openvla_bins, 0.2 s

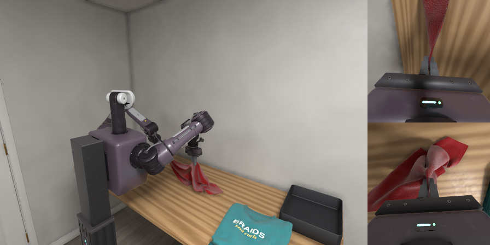R 72 280 1307, 7 95 31, 75 16 -64, 5. L -122 257 1398, 36 73 58, -56 67 -49, 3. Base. Camera 779, 0 -97 -24

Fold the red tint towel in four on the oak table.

114 141 136 125 129 129 9 115 138 136 126 127 130 0 128 128 128
